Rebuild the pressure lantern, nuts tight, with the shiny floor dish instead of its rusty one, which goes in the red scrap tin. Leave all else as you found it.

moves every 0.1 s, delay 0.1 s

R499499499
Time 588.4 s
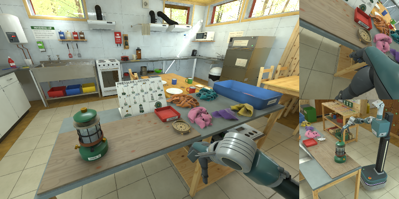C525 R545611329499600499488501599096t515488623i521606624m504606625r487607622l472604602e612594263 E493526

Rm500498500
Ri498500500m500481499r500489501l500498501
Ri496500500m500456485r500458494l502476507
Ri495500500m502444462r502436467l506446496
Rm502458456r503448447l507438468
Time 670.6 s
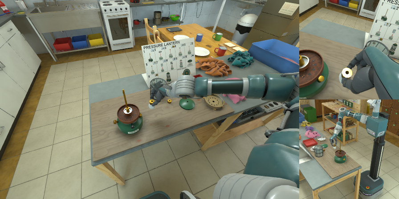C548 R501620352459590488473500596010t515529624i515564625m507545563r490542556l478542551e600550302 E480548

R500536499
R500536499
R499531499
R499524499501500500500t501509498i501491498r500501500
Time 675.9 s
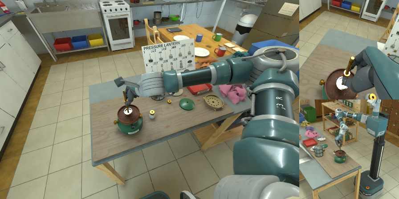C548 R470606342459590489474500597003t515532624i516557624m507544563r490541557l478541552e579545319 E480548

R500444498e505475491
R500446499e504479492
R501452499e504482492
R507468501
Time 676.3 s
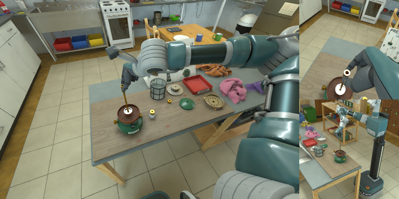C548 R470580342459591489474500597003t515533624i516557625m507545563r490542556l478542551e580533316 E480548

R518493504500501500500
R529520509500502500500
R539541512500502500500
R544552514500502500500
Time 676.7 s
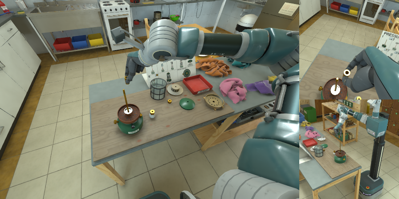C548 R477575344459591490475500597003t515533624i516558625m507545563r490542556l478542551e586534312 E480548

R545555514500503500500e533531475
R543555513500503500500e527524475
R540556512500503500500
R535556510501503500500
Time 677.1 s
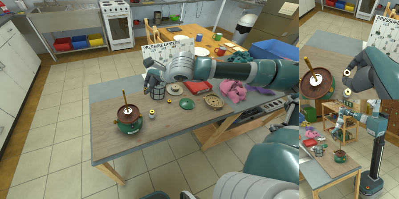C548 R495597351458590491479500598003t515533624i516558625m507545563r490542556l478542551e599546302 E480548

R527551508501503499500
R519545505
R513539504
R510536502
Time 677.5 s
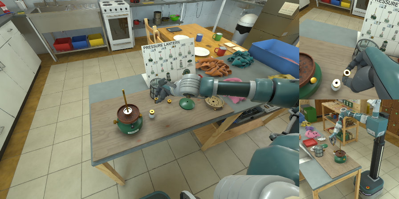C548 R507618355458591492482500598003t515533624i516558625m507545563r490542556l478542551e603553298 E480548

R507535502
R506536501
R503536500
R502534499
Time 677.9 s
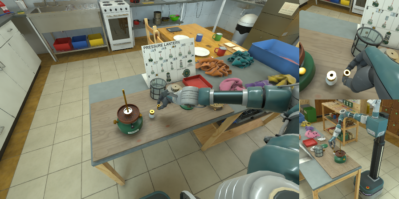C548 R511634356458591492482500598003t515533624i516558625m507545563r490542556l478542551e602557299 E480548

R500529499
R500522499t502507498i501494498e493508507
R499513499t500501500i500499500
R500506499t500499500i500501500
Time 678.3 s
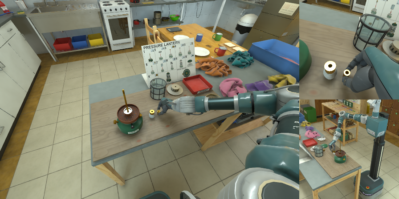C548 R511646356458591492482500598003t515533624i516558625m507545563r490542556l478542551e600562302 E480548

Rt500498500i500501500
Rt500498500i500502500
R499500499t500497500i500502500
Rt500494500i499508500m500500502r500499502l500499501
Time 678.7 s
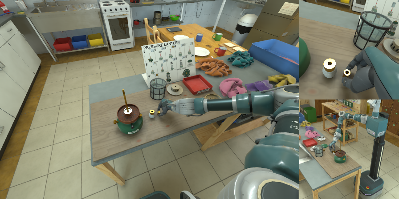C548 R511648356458591493482500598006t515531624i516560625m507545563r490542556l478542551e599562302 E480548

R499497499m500499507r500498506l501498505
R499486499i499506500m500499505l500499504
R498473498i500503500m499500506l500500504
R490462495500499500500t500494500i500507500m499501504r500500502l500499504
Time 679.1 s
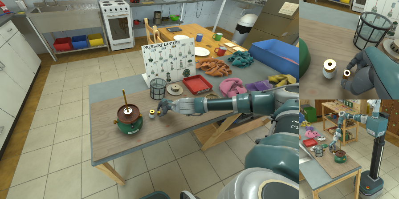C548 R511646356458591493482500598015t515525624i515568625m507544568r490540561l478540554e600561302 E480548

R479457492500498500500t500488500i500512500r500500502l501499504
R462456487500497500500i500511500m500500502r500500502l501499503e490486513
R448458483500496500500t500492500m500500502r500500502
R445461481500495500500m500499503r500500502
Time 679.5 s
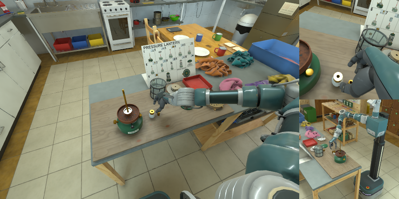C548 R503629354458590492480500598031t515516624i515578625m506544572r490540564l478539559e599556302 E480548

R450466482500496500500
R463473486500497500500
R475482490500498500500
R487490495
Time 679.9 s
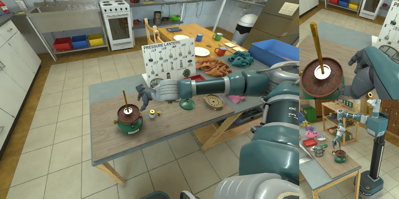C548 R484616347459591490475500597035t515512624i515581625m506543574r490540566l479539559e590552312 E480548

hold
hold
hold
hold
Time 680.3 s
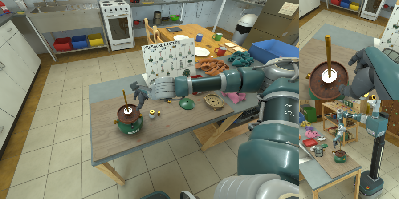C548 R481613346459591489474500597035t515512624i515581625m506543575r490540566l479539559e587551314 E480548

R490505495e492500506
R480511491e483502513
R474516489
R476517490t500504500i500497500
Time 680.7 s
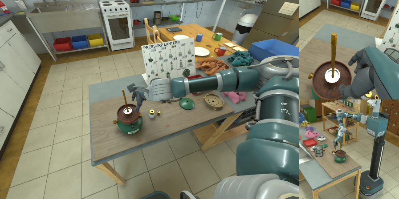C548 R477615344459590489474500597035t515512624i515581625m506543575r490540566l479539559e583551317 E480548

R485517493t500510500i500491500
R493514496t500503500i500498500
R498509498500500500500t501509499i501492499m500500498r500500499l500500499
Rt500498500i500498500m500501500r500500501l500500501
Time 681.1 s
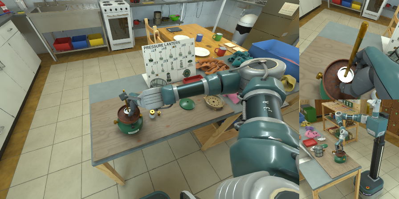C548 R471622341459591489474500597026t515518624i515575625m506543575r490540566l479539559e577555321 E480548

Ri499496500
Rt500501500i499500500m500500501r500500501
Rt501512499i501491499m500500498r500501498l501500498
Rt501521496i502483496m500500497r500500497
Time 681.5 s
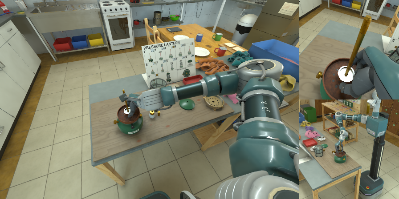C548 R470623342459591489474500596026t515517624i515573625m506544574r490540566l478539560e576556321 E480548

Rt502524495i503480495m500500497r500500497
Rt502522495m500500497r500500497l501500497
Rt502523494i502479494m500500497r500500497
Ri502479494m500500497r500500497
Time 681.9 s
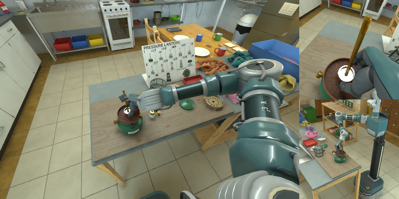C548 R470623341459591489474500596022t515520624i516571625m506544571r490540563l479539557e576556321 E480548

Rm500500497r500500497l500500498
hold
Rm500500497r500501497l500501498
R499498499
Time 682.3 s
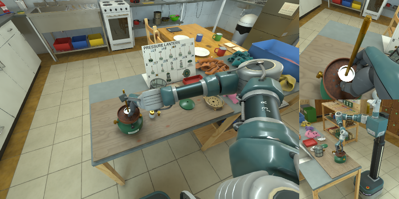C548 R470623341459591489474500596022t515521624i516571625m506544567r490540560l479539554e576556321 E480548

R499488499m500500497r500501498l500501498
R499475499
R499462499
R500453499t503523494m500501499r500501499l500501499e505474495
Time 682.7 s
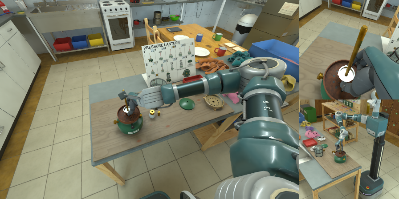C548 R470619341459590489474500596022t515520624i516571625m506544564r490541557l478540552e577554321 E480548

R500449499e507471493
R499448499e506473493
R499448498r499501499l500501499e504477493
R499447498e504476493
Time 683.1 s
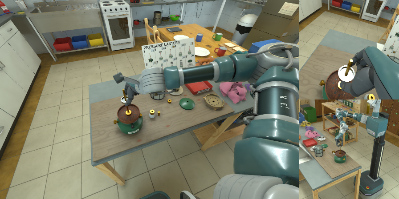C548 R470599342459590489474500597022t515520624i516571625m506545563r490542557l478541551e579543319 E480548

R500448498e504477492
R500451499e504479492
R505466501
R511485504500501500500
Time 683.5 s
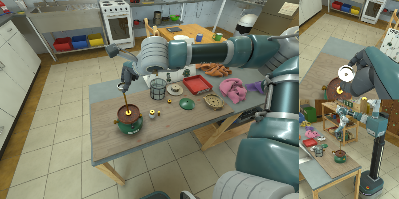C548 R471579342459591489474500597022t515521624i516571625m506545563r490542556l478542551e580534316 E480548

R522513509500502500500
R531535513500503500500
R537550514500504500500
R538553515500504500500
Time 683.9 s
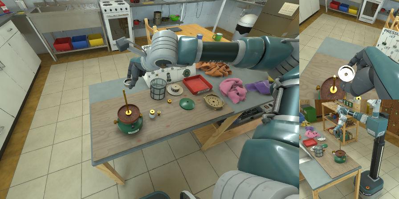C548 R479581346459591490476500597022t515521624i516571625m506545563r490542556l478542551e587537312 E480548

R538554515500504500500
R539554516500504500500e522521480
R539553516500504500500
R539553516501504499500
